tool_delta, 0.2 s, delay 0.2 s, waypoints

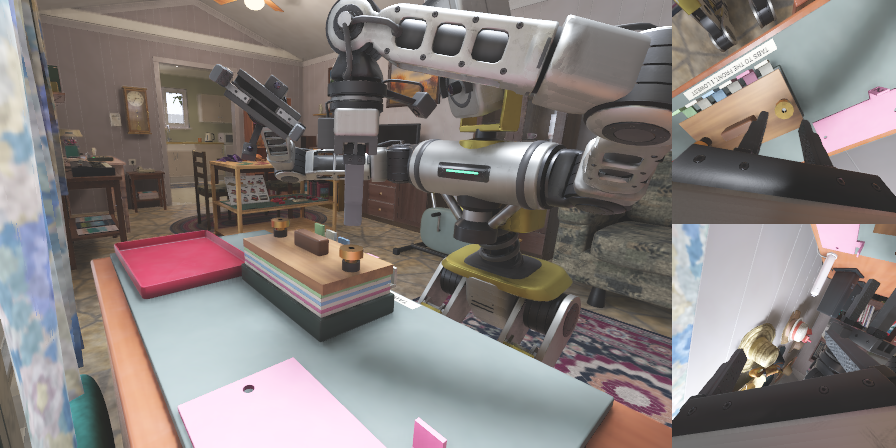R -104 -43 478, 11 7 -99, 80 58 13, 110. L 23 89 429, 0 100 0, -4 0 -100, 44. Base. Camera 255, 1 24 97, 100 -2 0

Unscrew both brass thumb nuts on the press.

R535537504474535533500 L499499500500500500500 B500500500
